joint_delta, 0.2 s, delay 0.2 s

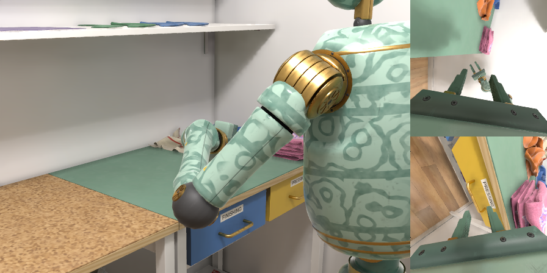R joints 80 92 -133 127 -14 -44 40, 344 -418 793, 70 -2 -72, 71 -15 69, 37. L joints 38 29 -48 112 98 -55 62, 427 -38 944, 9 -94 -33, 0 -33 94, 51. Torso joints 305. Base. Camera -367 1055 1312, 63 -74 -24, -76 -64 0

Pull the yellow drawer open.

R301405604408355431615500 L498499500497502501495500 T501 B500500500
